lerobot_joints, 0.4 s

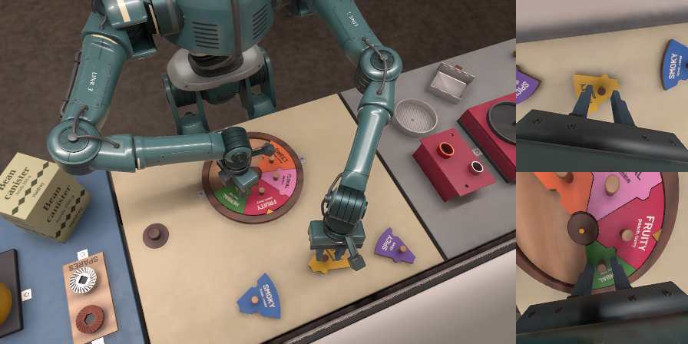R joints 83 32 -104 113 -104 76 -23, 376 -88 36, 1 0 -100, 96 29 1, 31. L joints 83 6 -98 48 -94 68 -156, 629 43 61, 20 -7 -98, -35 -94 -1, 34. Torso joints 432. Base. Camera 753 -209 871, -42 20 -88, 38 93 3
{"right_j1.pos": 82.9, "right_j2.pos": 31.6, "right_j3.pos": -104.0, "right_j4.pos": 112.9, "right_j5.pos": -103.6, "right_j6.pos": 76.2, "right_j7.pos": -23.0, "right_grip.pos": 28, "left_j1.pos": 83.4, "left_j2.pos": 6.1, "left_j3.pos": -97.9, "left_j4.pos": 48.5, "left_j5.pos": -94.5, "left_j6.pos": 68.4, "left_j7.pos": -156.0, "left_grip.pos": 31, "t1.pos": 432.0, "forward.pos": 0.0, "left.pos": 0.0, "turn_left.pos": 0.0}

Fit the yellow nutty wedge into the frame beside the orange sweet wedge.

{"right_j1.pos": 87.2, "right_j2.pos": 31.9, "right_j3.pos": -100.9, "right_j4.pos": 111.6, "right_j5.pos": -98.1, "right_j6.pos": 80.2, "right_j7.pos": -29.3, "right_grip.pos": 28, "left_j1.pos": 80.3, "left_j2.pos": 4.7, "left_j3.pos": -98.7, "left_j4.pos": 45.4, "left_j5.pos": -95.4, "left_j6.pos": 65.7, "left_j7.pos": -157.2, "left_grip.pos": 31, "t1.pos": 432.0, "forward.pos": 0.0, "left.pos": 0.0, "turn_left.pos": 0.0}
